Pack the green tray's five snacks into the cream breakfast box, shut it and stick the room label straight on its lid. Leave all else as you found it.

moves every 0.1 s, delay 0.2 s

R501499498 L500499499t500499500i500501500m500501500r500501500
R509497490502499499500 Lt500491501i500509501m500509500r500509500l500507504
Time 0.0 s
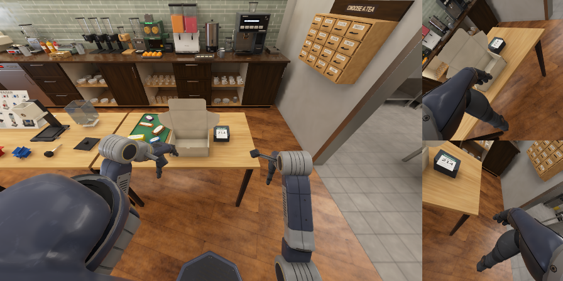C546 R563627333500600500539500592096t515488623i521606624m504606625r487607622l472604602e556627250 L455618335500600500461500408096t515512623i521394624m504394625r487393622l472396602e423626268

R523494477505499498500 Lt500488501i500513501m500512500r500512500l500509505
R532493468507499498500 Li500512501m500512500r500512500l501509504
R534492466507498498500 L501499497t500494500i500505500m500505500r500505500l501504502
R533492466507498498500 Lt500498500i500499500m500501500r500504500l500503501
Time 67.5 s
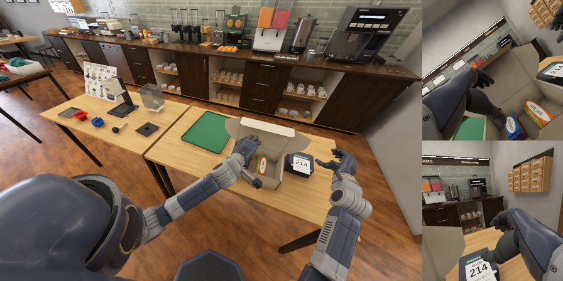C546 R621615342501556583584455529060t515510625i521584625m504584625r488585622l473586609e556632235 L546619351542574552455567441072t515498627i521411626m504410625r488407622l473404606e447630282

L468499531494490486500t500503499i500501500m500501500r500503500
L467499533493489486500t500495500i500504500m500503500e497501494
L467499532493490486500i500501500m500501500e496500501
L467498531494490486500t500492500i500503500m500502500e496499503
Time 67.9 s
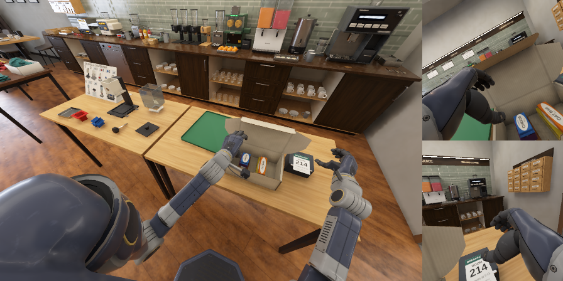C546 R622616342501556583584455529060t515510625i521584625m504584625r488585622l473586609e556632235 L534617360548571552475568431067t515496624i521414626m504414625r488414622l472413609e447633272

L467498531494489487500t499500500i500499500
L467499531494489487500t499500500
L468500531494490486500t500501500i500499500
R500500500 L468499531494490486500
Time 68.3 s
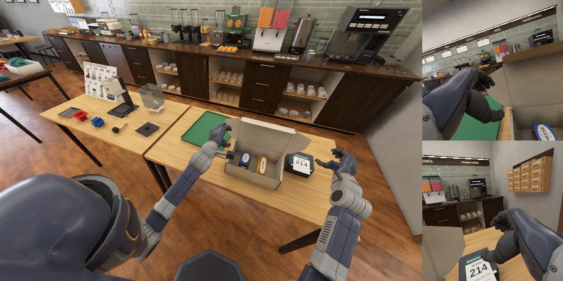C546 R622615342501556583584455529060t515510625i521584625m504584625r488585622l473586609e556632235 L520616375554565553501563422060t515491625i521416626m504416625r488415622l472413609e445632273

R503499511 L471499531494490488500
R507499525 L475499532494491489500
R509500533 L484499535495493490500
R510500534 L494499538497494493500
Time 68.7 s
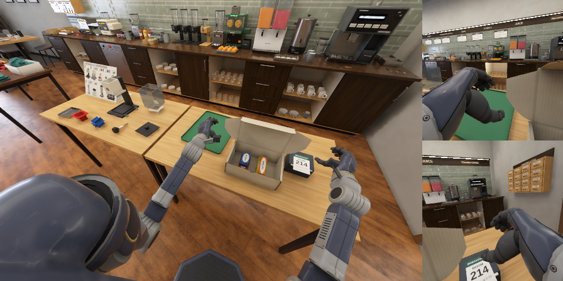C545 R623615346501556583584455529060t515510625i521584625m504584625r488585622l473586609e557632237 L507616390559559555524552418060t515491625i521415626m504416625r488415622l472413609e444631278

R510499533 L506499540498496496500e503485539
R509499532 L516498541499498498500e508482543
R509499532 L522498542e515479543
R510499531 L525499542501499500500e521477540
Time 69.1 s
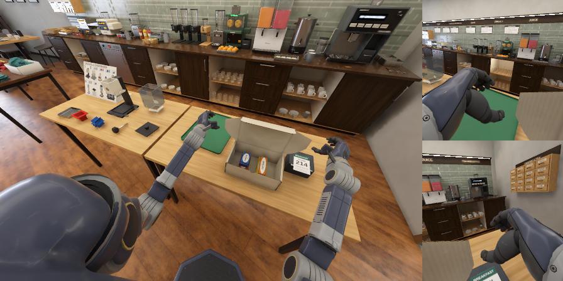C546 R627616361501556583584455529060t515510625i521584625m504584625r488585622l473586609e561627249 L507616407560556556535545418060t515491625i521415626m504416625r488415622l472413609e444626292

R507498520 L518498528
hold
R499498498 L500498498
L499499497
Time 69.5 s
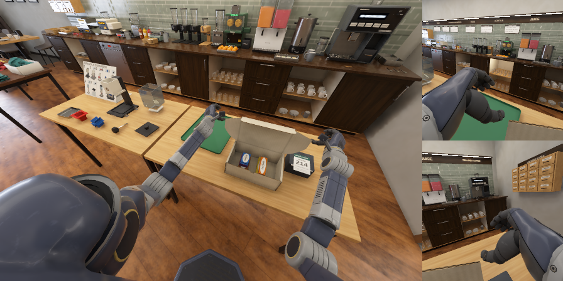C546 R631616372501556583584455529060t515510625i521584625m504584625r488585622l473586609e565621259 L515616422560556557536545418060t515491625i521415626m504416625r488415622l472413609e450618307

hold
hold
hold
hold
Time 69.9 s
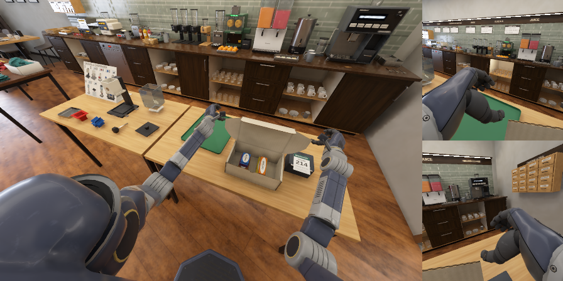C546 R631615372501556583584455529060t515510625i521584625m504584625r488585622l473586609e565621260 L515616422560556557536545418060t515491625i521415626m504416625r488415622l472413609e451618308

R501499498 L500498498
hold
hold
hold
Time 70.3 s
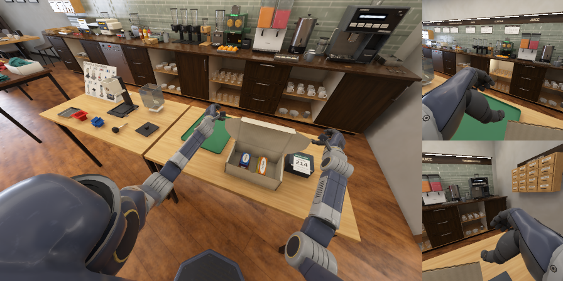C546 R631615372501556583584455529060t515510625i521584625m504584625r488585622l473586609e565621260 L515616422560556557536545418060t515491625i521415626m504416625r488415622l472413609e451618307

R491499502 L508499495
R483499504 L515499490
R484499499500501500500 L510499488
R490499492500502500500 L502498487500498500500
R491499489500503500500 L499499486500497500500
